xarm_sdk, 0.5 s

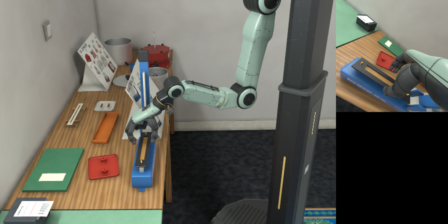R 385 433 134, 3 3 -100, 81 58 4, 59, tips 19 17 149, 30 95 150, 8 95 150, -14 49 79. Base. Camera -496 1413 941, 54 -71 -46, -81 -59 -4
arm.set_servo_cartesian([385.3, 433.2, 134.1, 177.6, -0.1, 125.4])
arm.set_gripper_position(439)
arm.move_thumb(19.4, 16.5, 148.8)
arm.move_index(30.4, 94.8, 150.0)
arm.move_middle(8.0, 95.3, 149.7)
arm.move_ring(-13.5, 48.6, 79.3)
base.move(0.0, 0.0, 0.0)

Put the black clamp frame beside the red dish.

arm.set_servo_cartesian([383.6, 433.0, 124.0, 178.2, 0.0, 125.4])
arm.set_gripper_position(443)
arm.move_thumb(19.4, 16.9, 148.8)
arm.move_index(30.4, 95.5, 150.0)
arm.move_ring(-13.5, 48.6, 79.2)
